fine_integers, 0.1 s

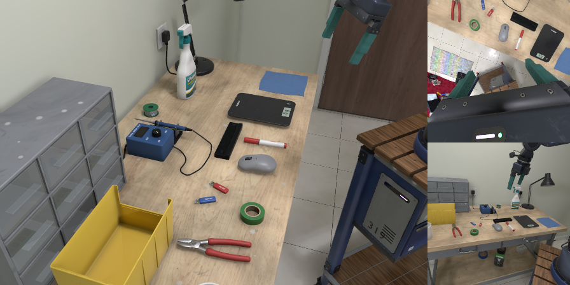R 541 -211 401, 21 -14 -97, -17 -98 11, 110. Camera 1182 390 737, -38 -71 -60, -89 46 2
54135,-21133,40074,29867,-2444,3407,11000

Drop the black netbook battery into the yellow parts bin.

56490,-22014,39818,29306,-2549,4669,11000
